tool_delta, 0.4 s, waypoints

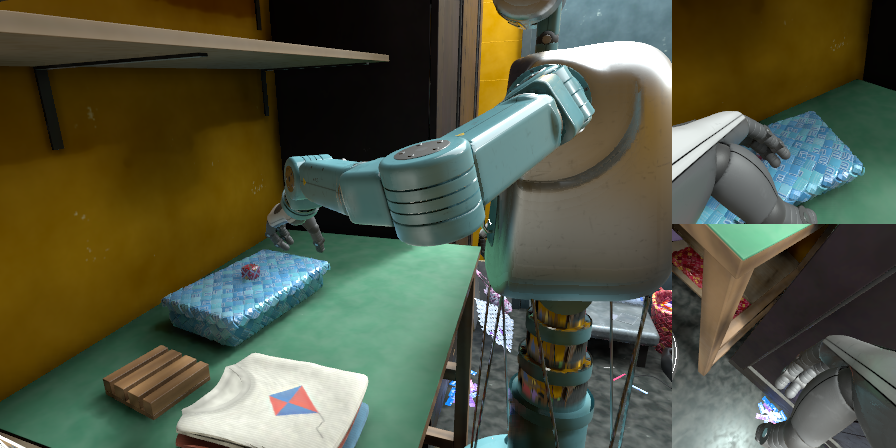R 472 525 1291, 32 94 -13, -87 34 36, 42, tips 15 18 124, 21 75 126, 4 75 125. L -79 299 845, 26 87 43, 86 0 -51, 60, tips 15 -9 125, 21 -84 126, 4 -85 125. Base. Camera 1258, -1 30 96, 100 5 0

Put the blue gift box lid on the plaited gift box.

done
